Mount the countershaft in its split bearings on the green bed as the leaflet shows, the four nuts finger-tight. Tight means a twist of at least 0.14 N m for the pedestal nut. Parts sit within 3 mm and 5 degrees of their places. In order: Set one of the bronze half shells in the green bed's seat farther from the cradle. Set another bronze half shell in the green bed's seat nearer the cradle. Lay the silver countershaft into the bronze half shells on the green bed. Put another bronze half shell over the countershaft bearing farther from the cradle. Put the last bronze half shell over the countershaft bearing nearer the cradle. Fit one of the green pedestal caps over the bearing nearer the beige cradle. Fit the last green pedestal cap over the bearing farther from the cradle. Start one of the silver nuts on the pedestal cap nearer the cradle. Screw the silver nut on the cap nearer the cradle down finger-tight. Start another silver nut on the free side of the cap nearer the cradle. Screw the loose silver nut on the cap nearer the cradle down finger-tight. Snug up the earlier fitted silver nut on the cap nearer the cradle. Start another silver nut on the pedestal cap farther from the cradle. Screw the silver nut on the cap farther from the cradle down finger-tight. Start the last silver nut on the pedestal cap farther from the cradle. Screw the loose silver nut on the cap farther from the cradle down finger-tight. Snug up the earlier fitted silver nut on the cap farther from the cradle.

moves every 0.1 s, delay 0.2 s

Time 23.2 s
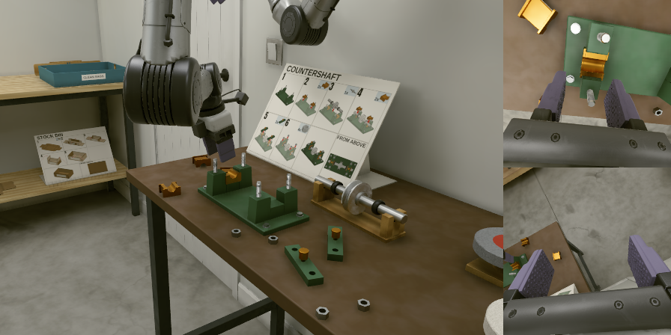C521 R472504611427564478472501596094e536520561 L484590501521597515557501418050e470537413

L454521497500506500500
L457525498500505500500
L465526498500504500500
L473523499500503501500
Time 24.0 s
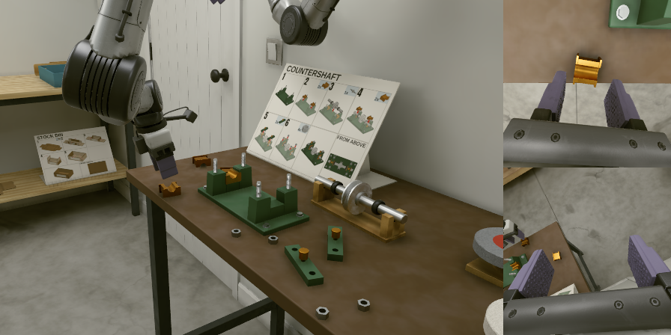C521 R472504611427564478472501596094e536520561 L453601499521597511546500411050e450534415

hold
L502513500
L502525500
L503528500
L502523500
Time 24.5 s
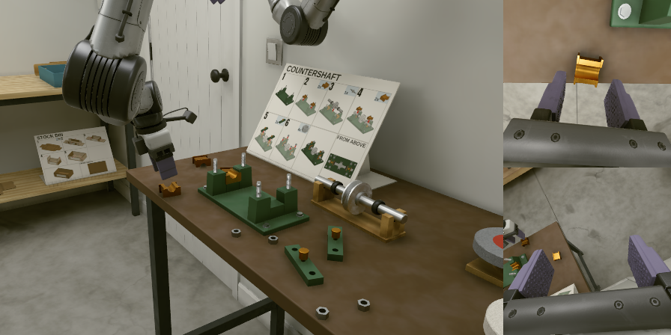C521 R472504611427564478472501596094e536520561 L453603499521597512546501411050e450534416

L501513500
hold
L499500500
L500500500499500499460
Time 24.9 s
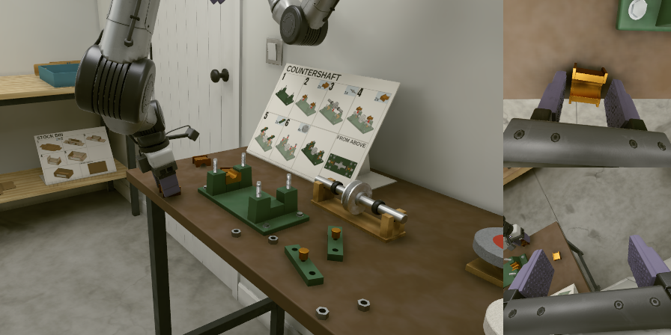C521 R472504611427564478472501596094e536520561 L454613499521597511546501411050e453536419

L500500500499500499460
L500500501500500500460
L500500500500500500460
L500500500500500500464
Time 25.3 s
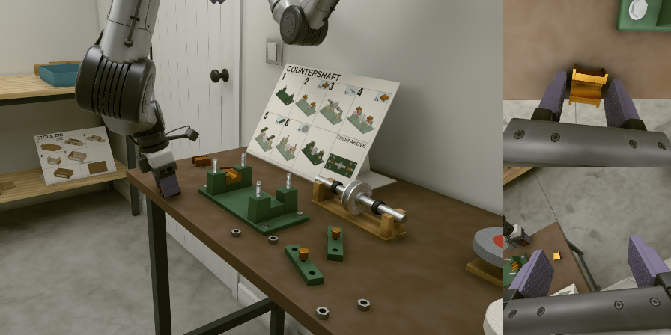C521 R472504612427564478472501596094e536520561 L454613499522597511546499411044e452536419

L500500500
hold
hold
L501488499
L504474498e495495489
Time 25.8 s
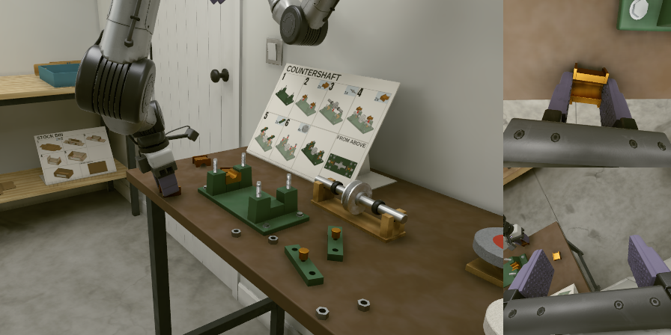C521 R472504611427564478472501596094e536520561 L454613499522597511546500411036e452536419

L510462495501499500500e496493482
L517457491501499500500
L527458485501498501500
L534462481501497501500
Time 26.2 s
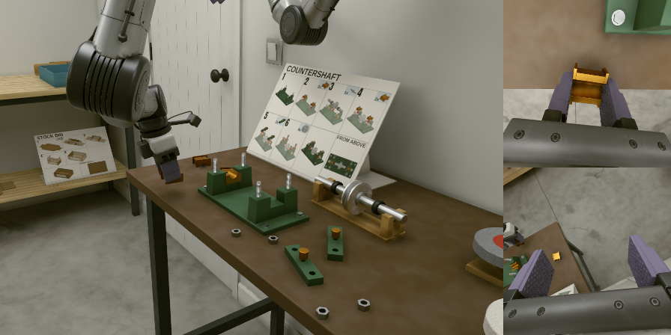C521 R472504612427564478472501596094e536520561 L457601498521597512546501411036e451534415

L541469478502497500500
L544476476502497501500
L546482475502497501500e528490471
L548487474502497501500e530489472
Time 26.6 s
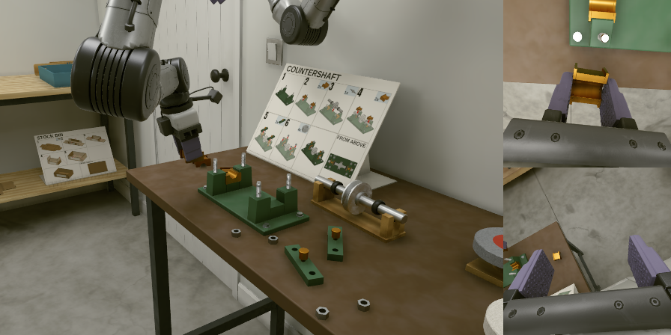C521 R472504611427564478472501596094e536520561 L471586490520597515550503413036e458531403

L548492474502497501500e532487472
L549497473502496501500e535485473
L549502474502496501500e536483475
L548507474502497501500e535482477
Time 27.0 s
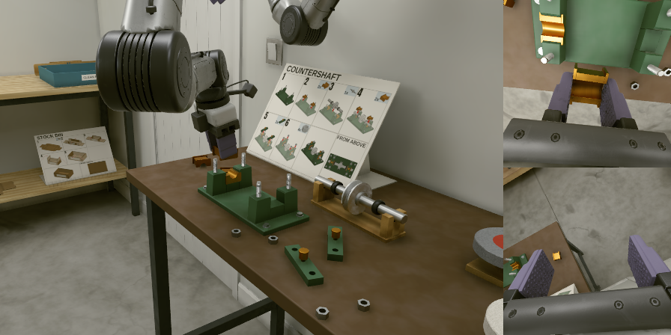C521 R472504611427564478472501596094e536520561 L491582479517597518554506416036e471527392

L544515476502497501500e531483483
L537522479502497501500
L525526486
L513525492
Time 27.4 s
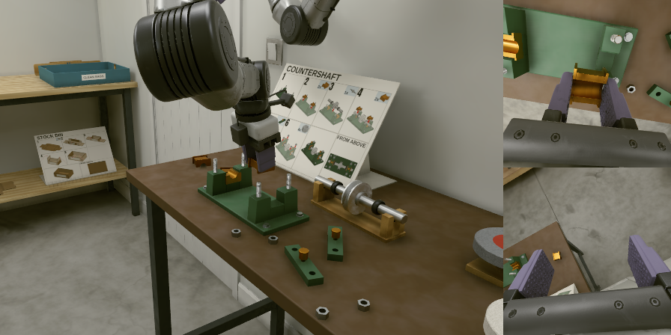C521 R472504611427564478472501596094e536520561 L510586469514597522558510419036e485520383

L503515498
L500505500
hold
hold
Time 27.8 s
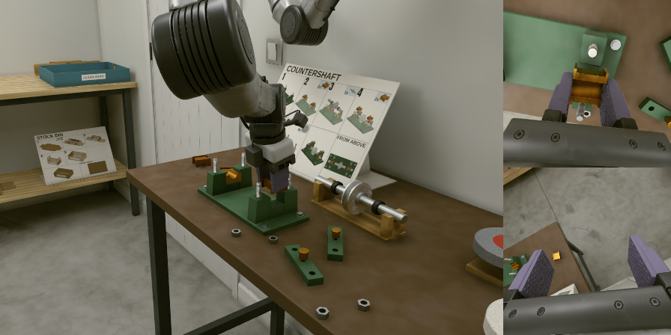C521 R472504612427564478472501596094e536519561 L515594466514596523558511420036e490519383

L500502500
L500505499500500499500
L500505500
L499504500
L499503502
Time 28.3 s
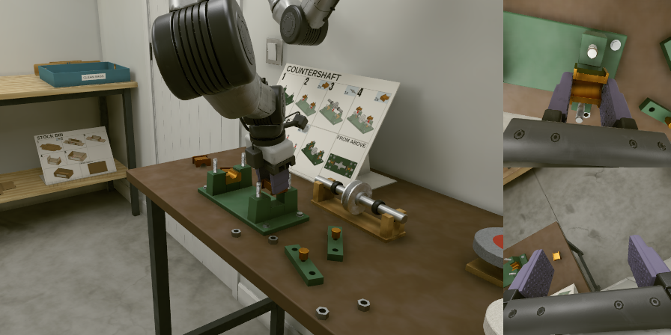C521 R472504611427564478472501596094e536519561 L515596466514596523558510419036e490519383

L498501502
L498501502499500499500
L499502501497500498500
L499507501495500496500e493508508
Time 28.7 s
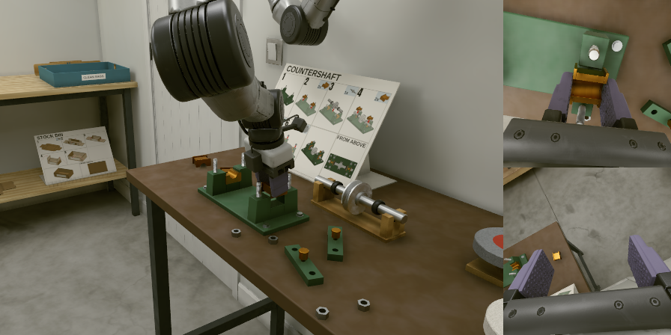C521 R472504611427564478472501596094e536519561 L515597467515596522558510419036e490520384

L500511500494500496500e493510510
L500514500496500497500
L500513500
L500509499
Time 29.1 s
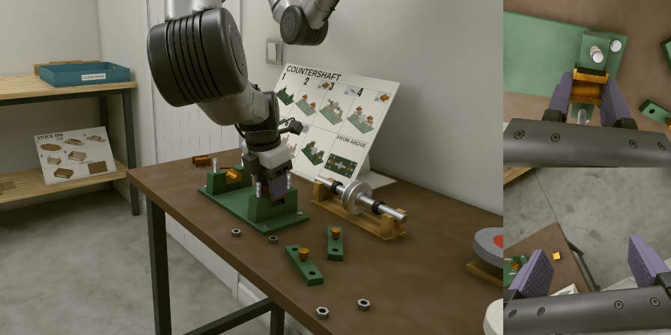C521 R472504611427564478472501596094e536520561 L515600467519597516559501419036e487522387

L500505500
L500502500
hold
hold
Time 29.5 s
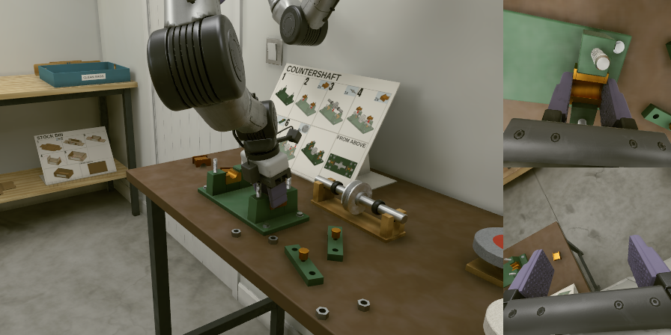C521 R472504611427564478472501596094e536520561 L515604467520597515559500419036e487524388

L500500500500500500511
hold
hold
hold
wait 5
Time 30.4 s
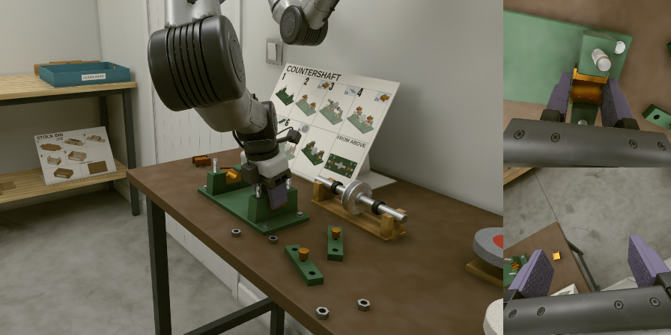C521 R472504611427564478472501596094e536520561 L515604467520597515559500419043e487524388

hold
L501490500500500500487
L504479500
L511469500502500498500e503491490
L520465502503501495500
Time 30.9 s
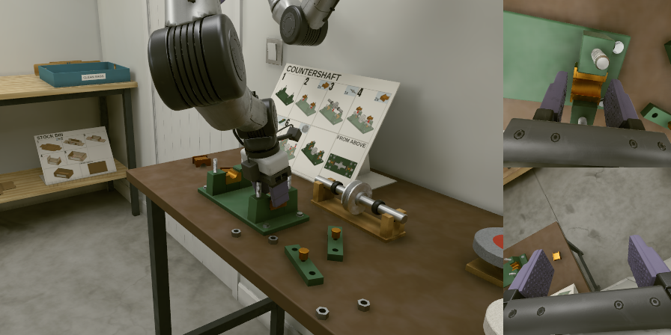C521 R472504612427564478472501596094e536520561 L515601467521597515559500419047e487524388

L533468503505501492500
L545475504507501490500
L552483504508501488500e516494497
L554490505509501487500e513498501
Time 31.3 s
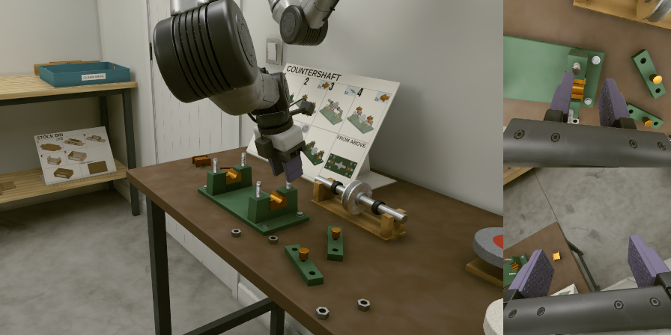C521 R472504612427564478472501596094e536520561 L525588468528594520558500419034e490520384

L554496505509501487500e513500504
L554499504509501488500e513501506
L547501503507501489500
L537501503506501491500
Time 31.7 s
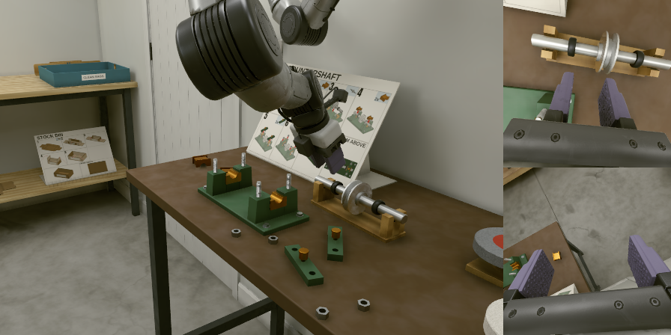C521 R472504611427564478472501596094e536520561 L548585470544584531557500418034e497518384

L521500502504500494500
hold
hold
hold
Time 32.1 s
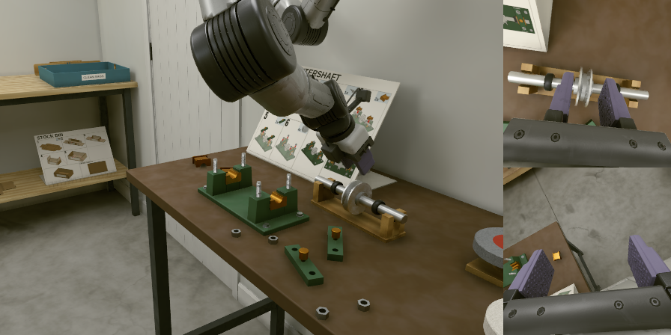C521 R472504611427564478472501596094e536520561 L561585471553576537557500417034e501519387

L503513502
L506524503
L507527505
L505522503
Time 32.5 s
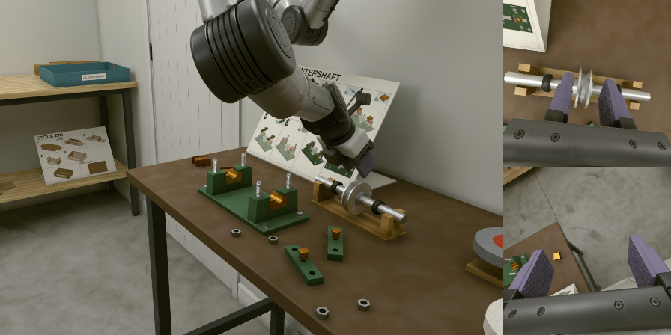C521 R472504611427564478472501596094e536520561 L561588471553576537556500417034e501520388

L502513502
hold
hold
L500500499499500500466
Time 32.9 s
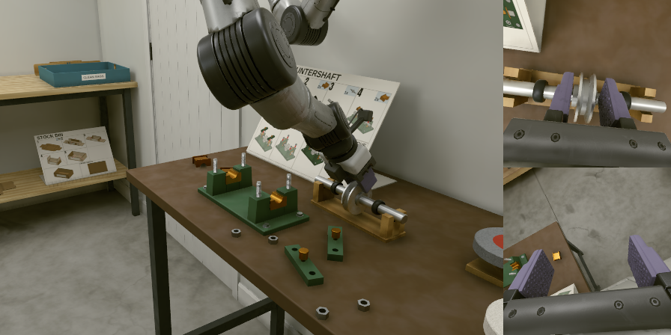C521 R472504611427564478472501596094e536520561 L563596473553576537557500418034e502523393

Le497502501
hold
hold
hold
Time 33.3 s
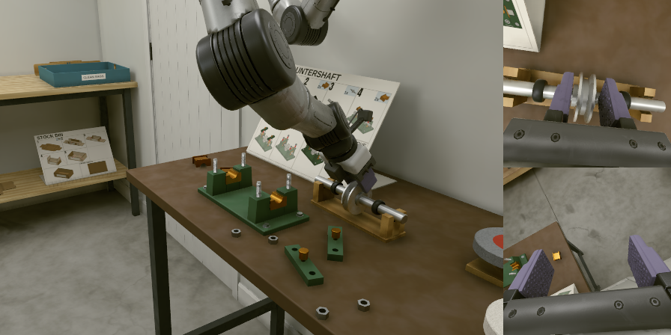C521 R472504611427564478472501596094e536520561 L563596473553577536557500418032e502523393

hold
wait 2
L500489501
L498478503
L489470512
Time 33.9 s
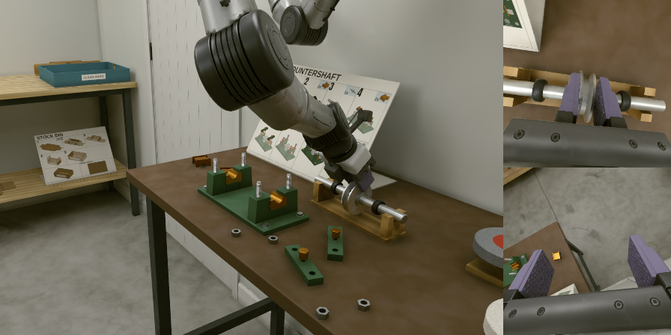C521 R472504611427564478472501596094e536520561 L563596473553577536556500417020e501523393

L475468521
L463471528e480509504
L458475528501499500500e475512508
L454480525e472512508
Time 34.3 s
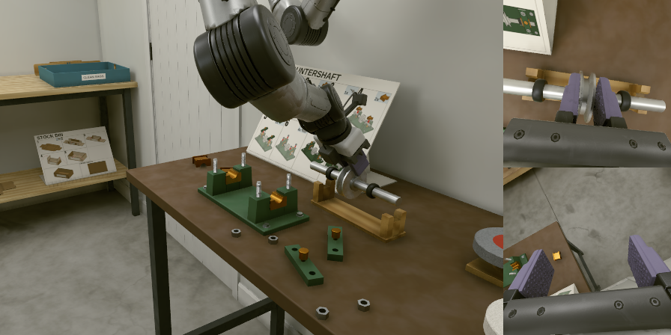C521 R472504611427564478472501596094e536520561 L558586477553577536556499417020e500522391

L452482521501499500500e470510507
L449486516e465508505
L447489510500499500500e461505502
L445495504500498500500e458501499
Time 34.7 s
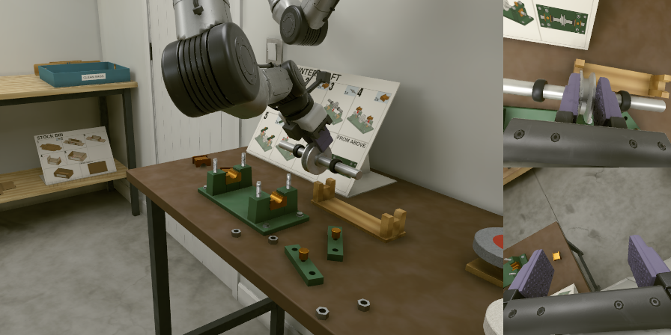C521 R472504611427564478472501596094e536520561 L540577487553577536557500418020e489527394

L446501499
L452512495
L459521494
L474525494
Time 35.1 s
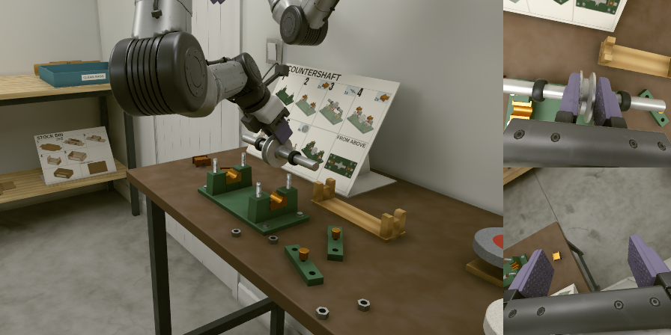C521 R472504611427564478472501596094e536520561 L518576488552577537559499419020e472528393

L486523496
L496514498
hold
hold
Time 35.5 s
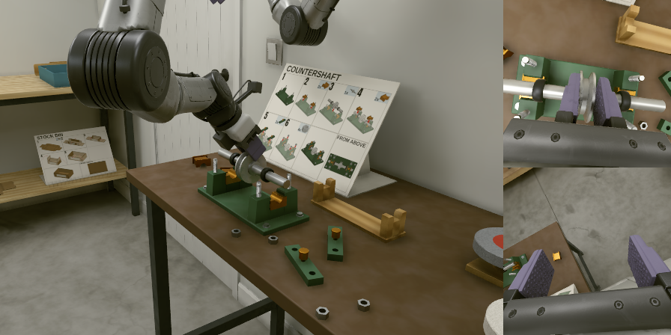C521 R472504611427564478472501596094e536520561 L506585486552577538559500419020e462527393

hold
L500501500
L500505500
L500508500
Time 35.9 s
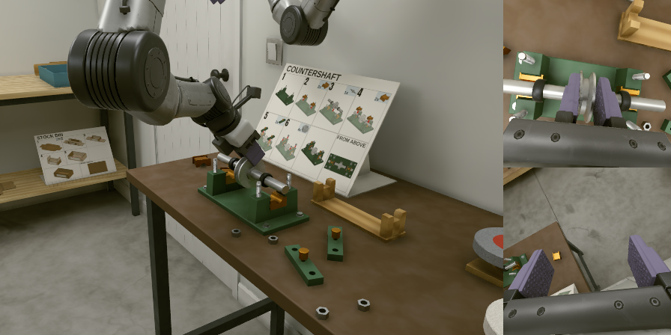C521 R472504611427564478472501596094e536520561 L505587486552577537559500419020e462527393

L500508499
L499509499
L499508500
L499506500e497501503
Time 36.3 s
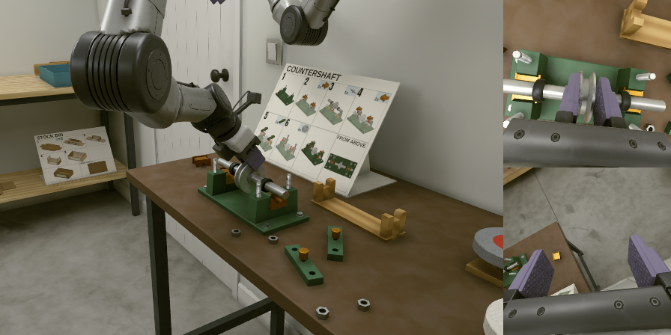C521 R472504611427564478472501596094e536520561 L506591486552577537559500419020e462528394

L500503500e497501502
Le498500501
hold
hold
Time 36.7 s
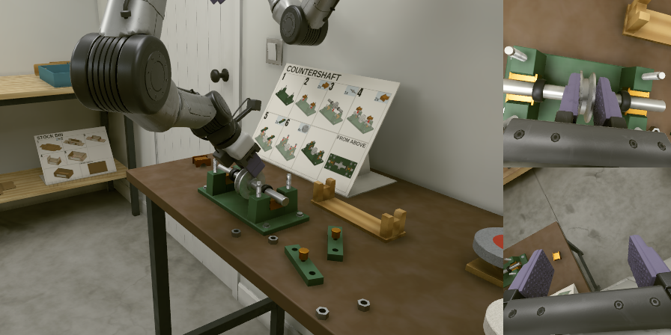C521 R472504611427564478472501596094e536520561 L506594486552577538559500419020e462528396

L500501500500500500511
hold
hold
hold
hold
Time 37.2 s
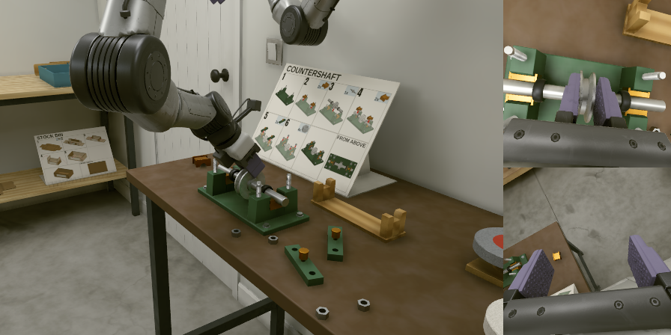C521 R472504611427564478472501596094e536520561 L506594486552577538559500419020e462528396

hold
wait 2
L499489500500500500519
L498479503
L489479516500501500500
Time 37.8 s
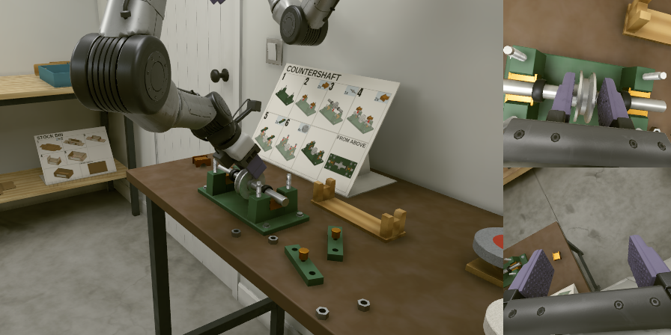C521 R472504611427564478472501596094e536520561 L506594486552577538559500419031e462528396

L480487532500503500500
L471495545500504500500
L469502548500505500500e476515546
L469507549500505500500e476513549
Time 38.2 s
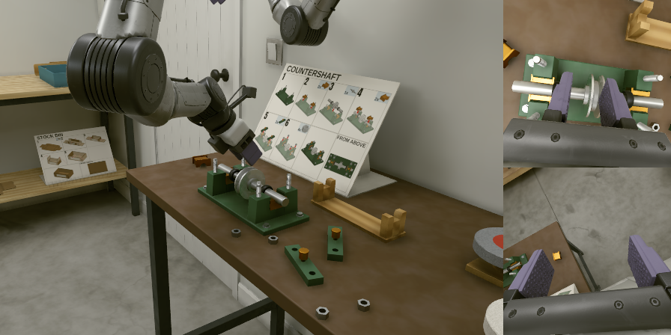C521 R472504611427564478472501596094e536520561 L501587492553577537557500418040e459530399

L468509549500505500500
L469511548500505500500
L469512548500505500500
L469513548501505500500
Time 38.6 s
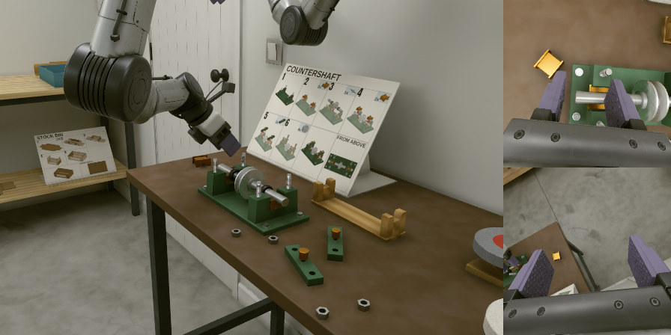C521 R472504611427564478472501596094e536520561 L488589512555577533551500414050e450535419

L469513548501504500500
L470514547500504500500
L471514546500504501500
L474513541500504501500
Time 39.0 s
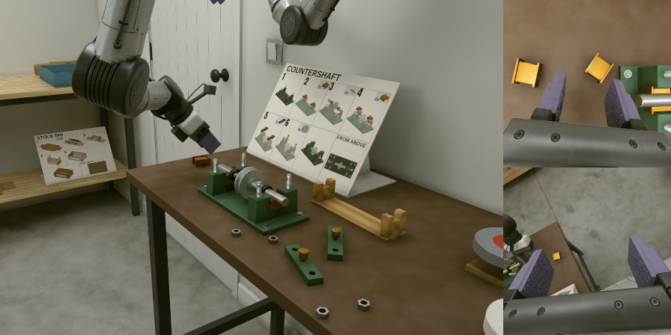C521 R472504611427564478472501596094e536520561 L475595532558576529545500411050e444536440

L478511532500503500500
L487507518
hold
L500501499500500501500
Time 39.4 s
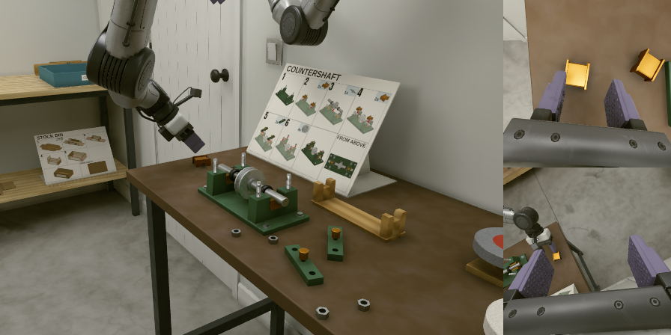C521 R472504612427564478472501596094e536520561 L464600549559576526540500408050e443534461

hold
L501502501
L504513501
L507523502
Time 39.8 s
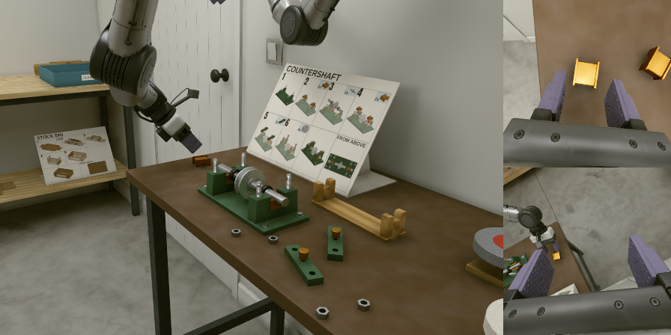C521 R472504611427564478472501596094e536520561 L463601550559577526540500408050e443533464

L508526502
L506522502
L503513500
hold
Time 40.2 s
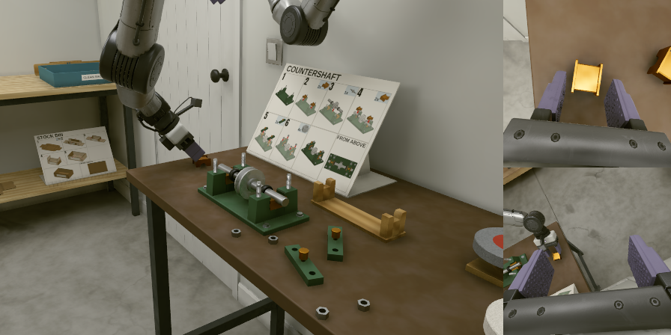C521 R472504612427564478472501596094e536520561 L465608551559576526540500408050e447533468

L499500500
L499500500499500500460
L500500500500500500460
L500500500500500500460
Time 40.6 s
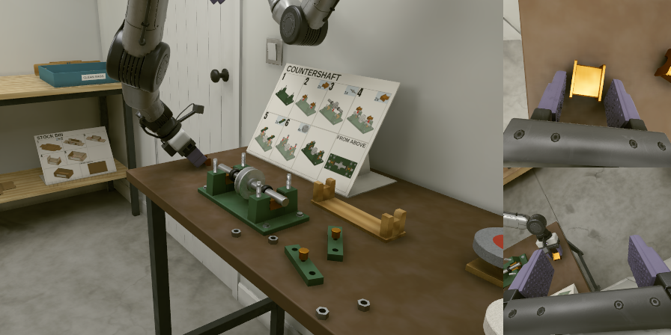C521 R472504611427564478472501596094e536520561 L466612551559577526540500408050e448533471

hold
hold
L500500500500500500460
hold
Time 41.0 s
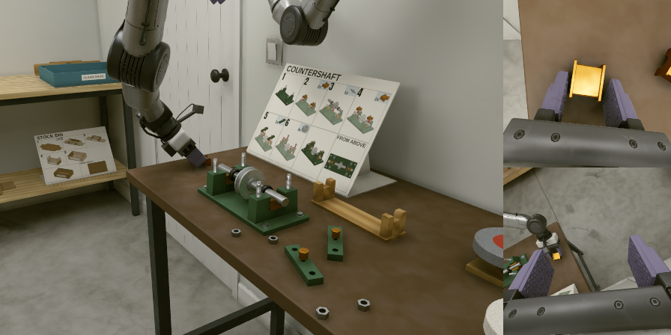C521 R472504611427564478472501596094e536520561 L466612551559577526540500408041e448533471

hold
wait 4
L502490497
L504481491500499500500e489503477
L508476478499497499500e488506460
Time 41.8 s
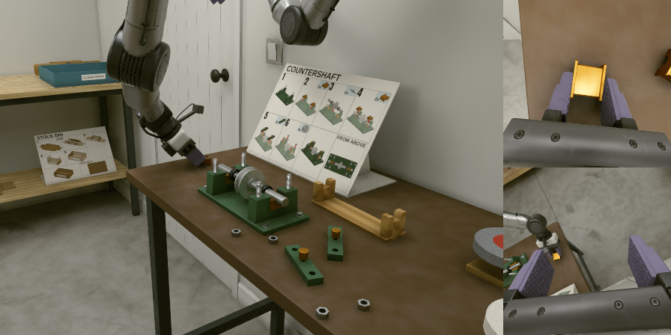C521 R472504612427564478472501596094e536520561 L466611551559577526540500408036e448533471

L513477467498496499500
L518478458498495498500
L520479456498495498500
L519480455498494498500
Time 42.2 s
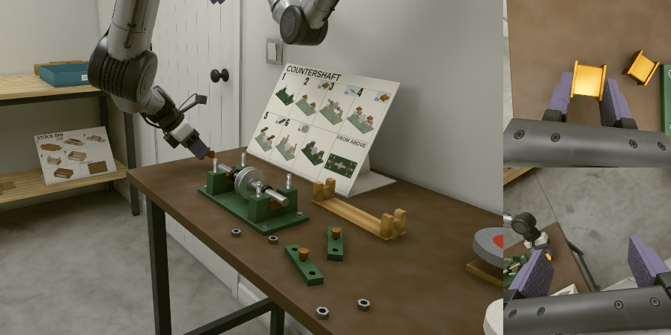C521 R472504611427564478472501596094e536520561 L470602541558577527544498410036e445535456

L520481455498494498500
L520483453497494498500
L520485453497495498500
L519489455498495499500e504491455
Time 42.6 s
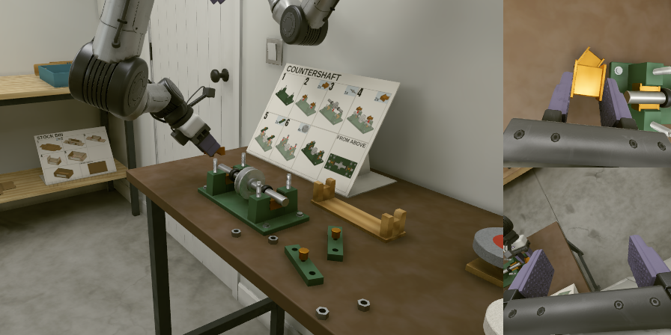C521 R472504611427564478472501596094e536520561 L479594522557577529551494414036e445536433

L518494459498495499500
L514502469499496499500
L509509480499498499500
L504509491
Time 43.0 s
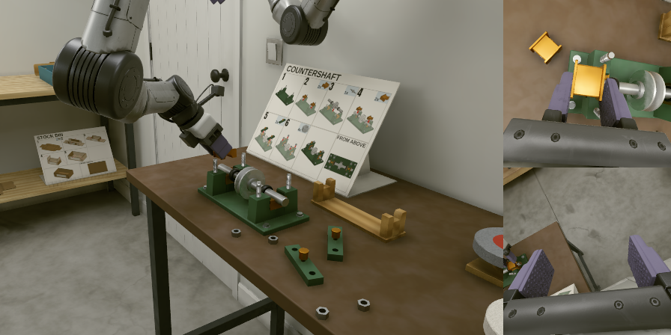C521 R472504611427564478472501596094e536519561 L487590504556577531557491419036e448533414

hold
hold
hold
L500503500500500499500
L500506500
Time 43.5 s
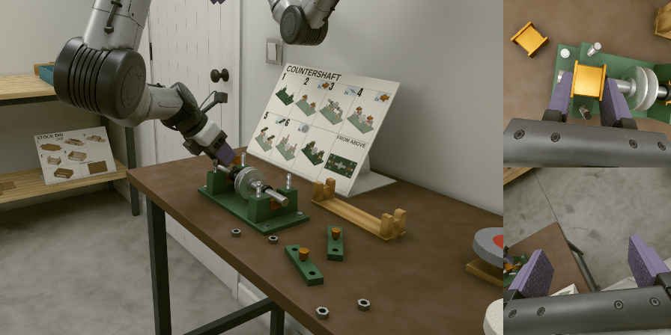C521 R472504612427564478472501596094e536520561 L488593501556577531558490419036e450532410

L500508500
L500507500
L500504499
L501501499
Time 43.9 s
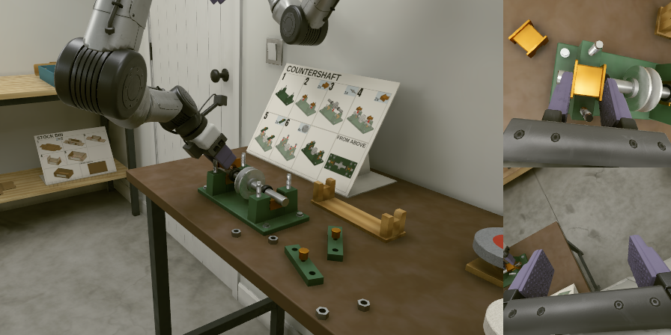C521 R472504611427564478472501596094e536520561 L488595501557576531558489419036e450532411

L502501497501500501500
L503501496502500501500
L502502496504500502500
L501502498505500503500
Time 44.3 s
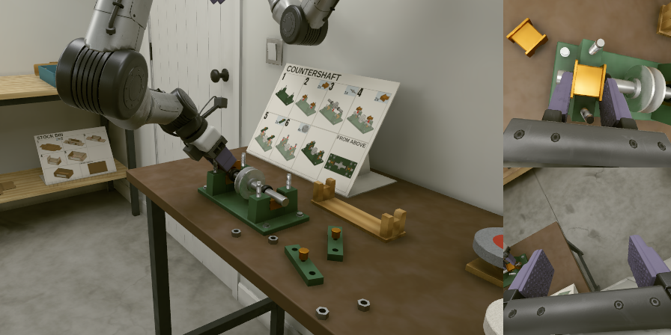C521 R472504612427564478472501596094e536520561 L488596501557576531558490419036e451532410

L501503499504500503500
L500504500503500503500
L499503501
hold
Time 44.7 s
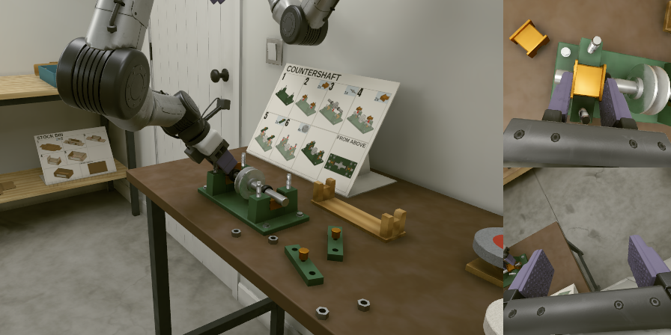C521 R472504612427564478472501596094e536520561 L489597500553576536559498419036e452532408

hold
L500501500500500500511
hold
hold
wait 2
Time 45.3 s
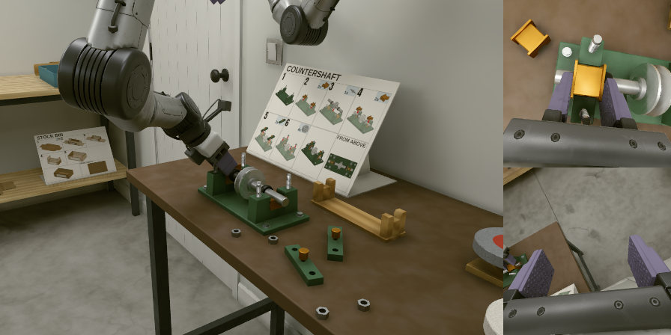C521 R472504611427564478472501596094e536520561 L489598500552577538559500419036e452532408

hold
hold
hold
L500490501500501500503
L499480503500502500500
